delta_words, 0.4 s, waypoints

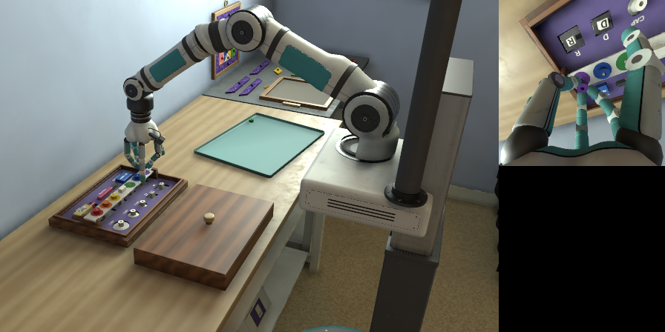R -298 784 1441, 0 100 0, -98 0 18, 15, tips 0 -15 146, 89 -29 145, 10 13 147, -9 12 147, -90 -29 145. Base. Camera 866, 2 48 88, 100 -4 0

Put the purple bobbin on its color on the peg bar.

R right 1 down 14 away 2 tipleft 1 close 14t500511494i501500500m494492495r506492495l500500500 B500500500
